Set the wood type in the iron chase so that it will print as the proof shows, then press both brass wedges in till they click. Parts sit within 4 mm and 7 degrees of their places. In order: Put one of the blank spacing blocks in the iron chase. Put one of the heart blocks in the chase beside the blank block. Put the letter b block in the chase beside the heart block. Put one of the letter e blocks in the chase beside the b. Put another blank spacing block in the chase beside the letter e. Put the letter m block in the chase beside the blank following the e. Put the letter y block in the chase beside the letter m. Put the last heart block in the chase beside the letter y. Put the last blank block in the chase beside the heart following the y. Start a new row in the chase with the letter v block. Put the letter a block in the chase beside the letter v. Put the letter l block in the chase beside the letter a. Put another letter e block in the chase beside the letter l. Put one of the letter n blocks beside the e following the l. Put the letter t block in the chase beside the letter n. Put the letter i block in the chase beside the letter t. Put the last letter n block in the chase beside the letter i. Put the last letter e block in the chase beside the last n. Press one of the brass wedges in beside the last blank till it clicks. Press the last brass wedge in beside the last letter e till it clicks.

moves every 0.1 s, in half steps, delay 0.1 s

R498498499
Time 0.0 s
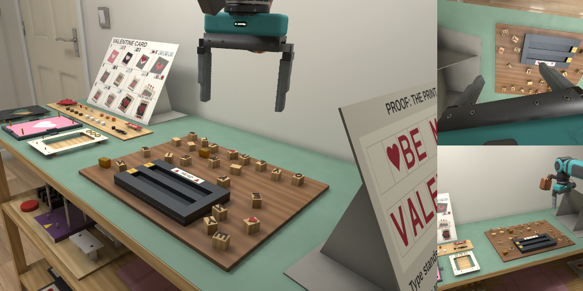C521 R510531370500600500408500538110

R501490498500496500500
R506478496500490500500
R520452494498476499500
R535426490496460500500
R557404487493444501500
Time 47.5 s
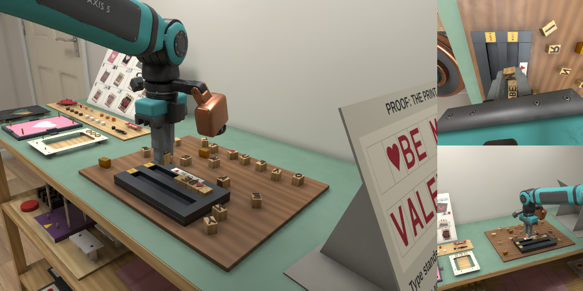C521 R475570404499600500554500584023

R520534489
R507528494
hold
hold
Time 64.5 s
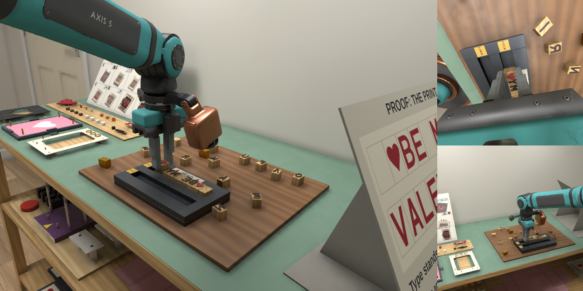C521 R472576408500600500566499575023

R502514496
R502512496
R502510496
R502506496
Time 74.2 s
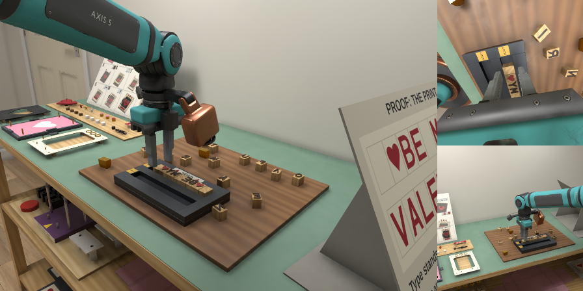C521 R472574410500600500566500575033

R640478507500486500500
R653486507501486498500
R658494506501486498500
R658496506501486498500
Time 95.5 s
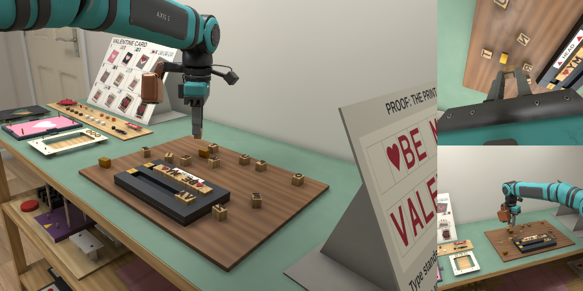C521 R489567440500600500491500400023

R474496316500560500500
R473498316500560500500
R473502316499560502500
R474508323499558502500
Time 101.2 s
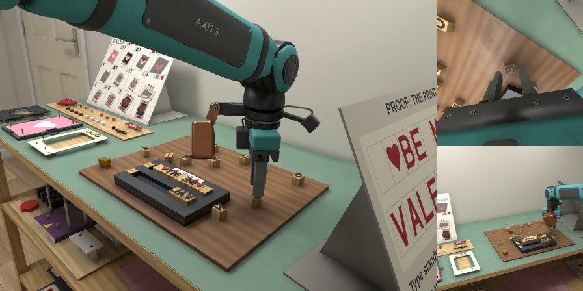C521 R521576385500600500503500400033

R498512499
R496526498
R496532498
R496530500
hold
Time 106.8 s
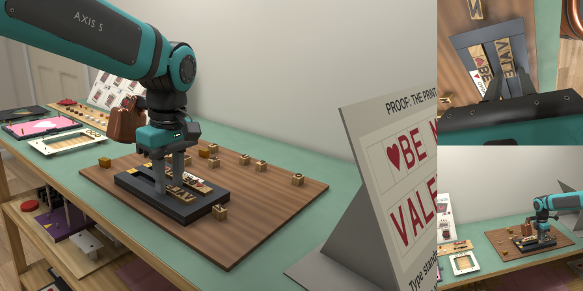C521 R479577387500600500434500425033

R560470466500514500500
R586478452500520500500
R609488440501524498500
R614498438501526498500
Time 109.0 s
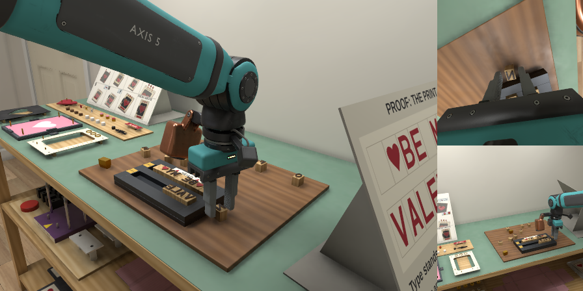C521 R504582374500600500421500439033

hold
hold
R499498497
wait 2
R503496495
R507494490
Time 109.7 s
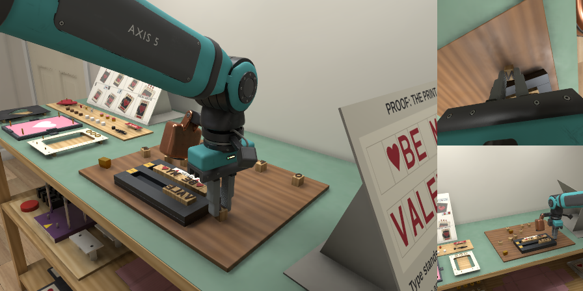C521 R504582374500600500421501439017

R512496488
R512498488
R509500491
hold
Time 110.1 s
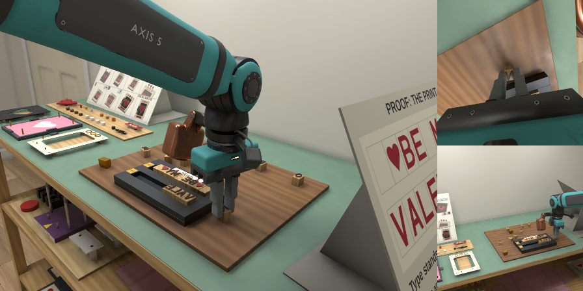C521 R506582372500600500421501439017

hold
hold
hold
R498498499500500500516
hold
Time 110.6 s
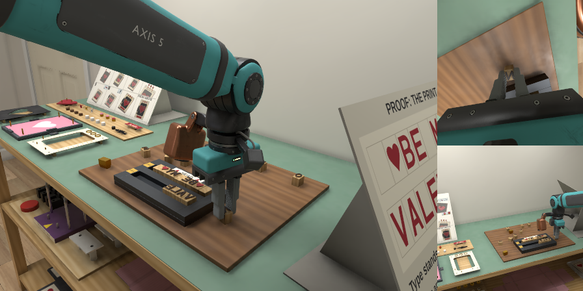C521 R506582372500600500421501439017

hold
hold
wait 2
R499472497
R499450497500502500500
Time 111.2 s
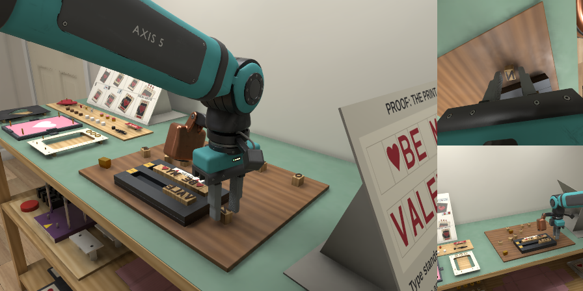C521 R506582372500600500421500439033

R499444497500514500500
R498454499500530500500
R498474499500562500500
R498484499500590500500
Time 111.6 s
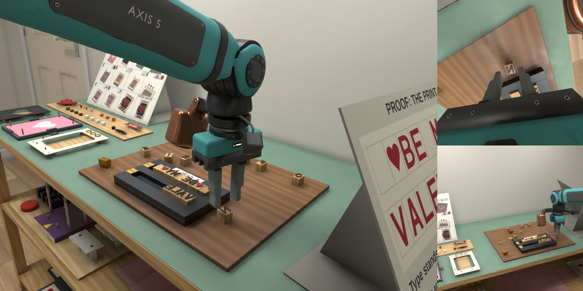C521 R506575372500600500416500446033

R496490498500612500500
R496492498500622500500
R496496498500626500500
R496496498500628500500
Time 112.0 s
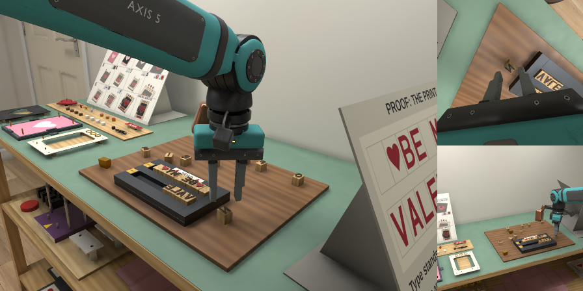C521 R506574372500600500400500498033

R497500497500628500500
R497502497501624498500
R497510497501604498500
R496516498501578498500
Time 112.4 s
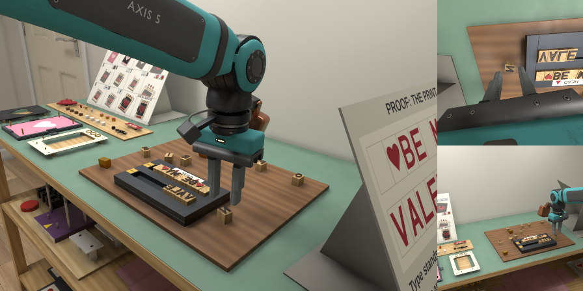C521 R506574372500600500420500560033

R498514499500546500500
R498508499500524500500
R498502499
hold
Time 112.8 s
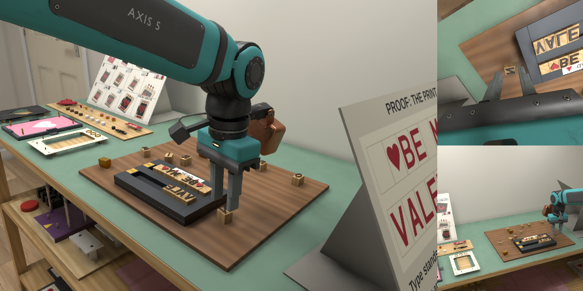C521 R506576372500600500439500579033

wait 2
R498512499
R499526497
R499532497
R499530497
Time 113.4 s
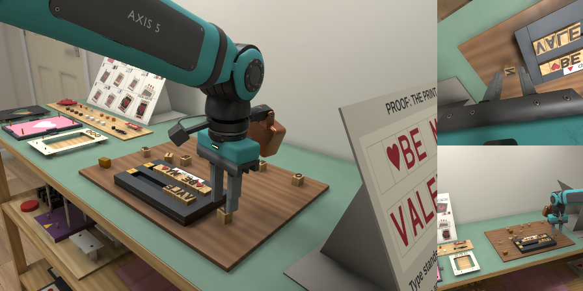C521 R506578372500600500439500579033

R498518499
hold
hold
R498498499500502500467
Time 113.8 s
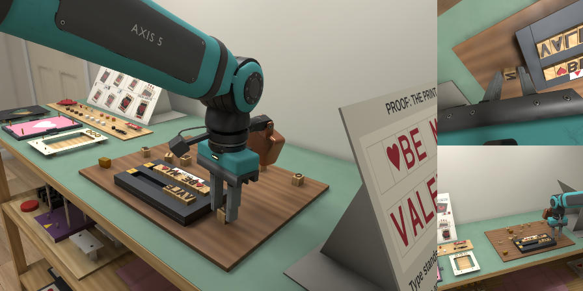C521 R506582371500600500439500579033

hold
hold
hold
hold
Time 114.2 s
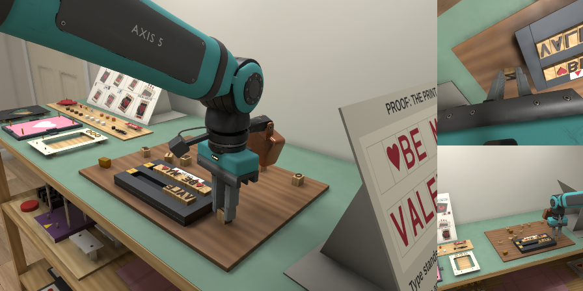C521 R506582371500600500440500580023

hold
R498474499
R497450501500502500500
R486434507500514500500
R471432515500534500500
R444444531500566500500
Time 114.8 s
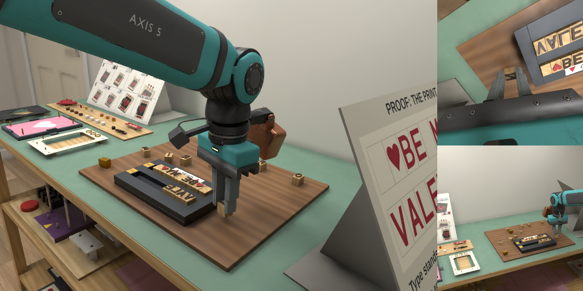C521 R505577372500600500441500581023

R421456547500596500500
R403472559500618500500
R394484563500630500500
R393494565500634500500
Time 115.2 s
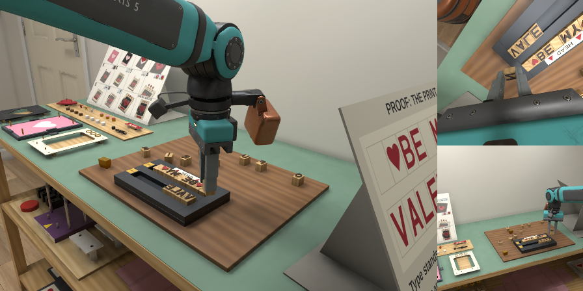C521 R496570378500600500478500597023

R393500565500636500500
R406510556502618501500
R425518543502592501500
R453528527502560501500
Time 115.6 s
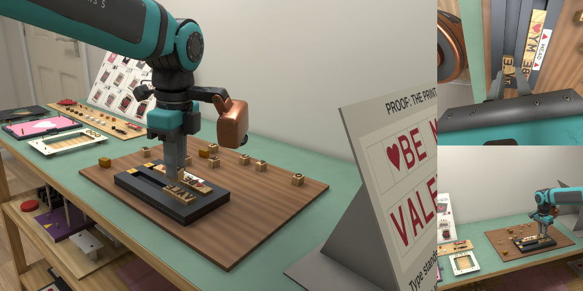C521 R481570387501600500545500589023

R474534514
R489530506
hold
hold
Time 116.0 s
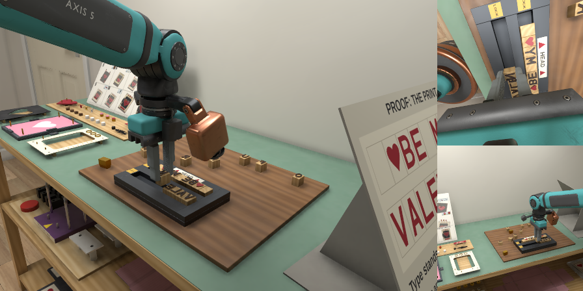C521 R475574391500600500566500575023

hold
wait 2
R499500497
R500502496
R502506496
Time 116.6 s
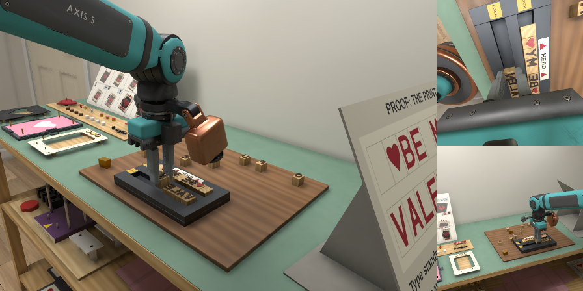C521 R475576391500600500566500575023

R502510496
R502514496
R499514497
R499514497
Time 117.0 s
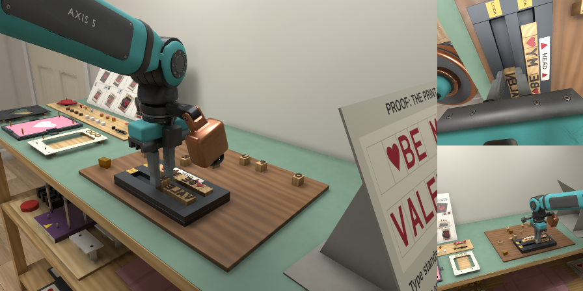C521 R475577391500600500566500575023

R502510496
hold
R503502497
R502500496
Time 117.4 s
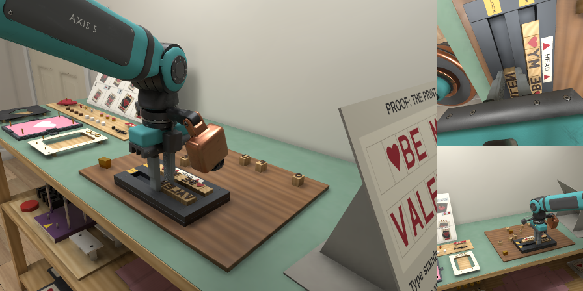C521 R475579391500600500566500575023

hold
hold
R499498497500498500510
hold
hold
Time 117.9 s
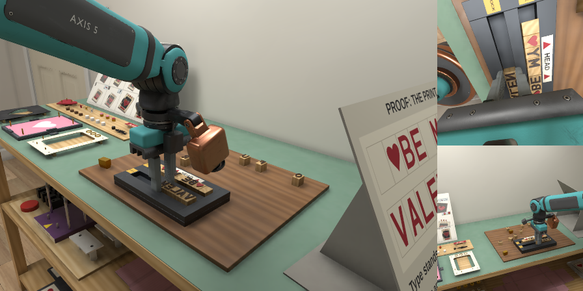C521 R475579390500600500566500575023

hold
hold
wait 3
R498482499
R499468502
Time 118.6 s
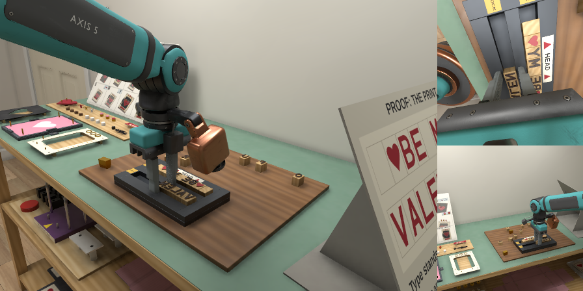C521 R475579390500600500566500575033

R504454515
R513450534
R527458570
R539468602
